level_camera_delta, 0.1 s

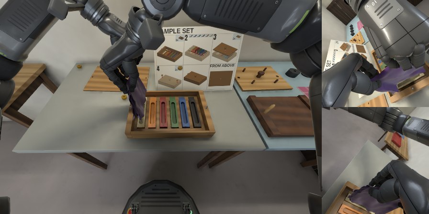R -98 232 241, 0 100 -1, -100 0 -1, 0, tips 15 33 125, 22 48 125, 3 48 126, -13 48 122, -28 49 110. L -99 232 354, 0 100 0, -100 0 0, 0, tips 14 -36 125, 21 -51 126, 4 -50 126, -13 -47 122, -27 -49 109. Base. Head 0 43. Camera 471, 0 80 60, 100 0 0

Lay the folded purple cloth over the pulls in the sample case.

R498500500500500500499t501514496i499494498m501495498r500500500l500500500 L498500500500500500500t501487496i499508497m500504498r500500500l500500500 B502481499 E499500
